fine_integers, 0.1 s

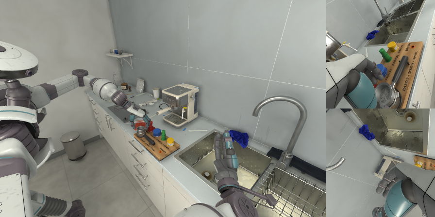R 682 -590 324, 52 48 70, 47 53 -71, 36, tips 21 30 153, 34 86 155, 9 86 155. L 631 5 106, 2 1 -100, -77 64 -1, 68, tips 21 -14 153, 34 -102 154, 9 -102 154. Base. Camera 217 -811 696, 55 71 -45, 77 -63 -5
68187,-59008,32399,-7305,3471,-7130,3599,2144,2967,15328,3372,8570,15465,895,8643,15478,63070,465,10610,-13182,28317,-20,6819,2101,-1354,15314,3387,-10204,15427,915,-10222,15431,0,0,0

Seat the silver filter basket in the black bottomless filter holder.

68199,-58979,32477,-7301,3460,-7135,3596,2126,2962,15328,3375,8568,15468,897,8628,15472,63079,540,11709,-13257,28461,-78,6833,2112,-1290,15315,3383,-10142,15425,908,-10182,15430,-4,3,3
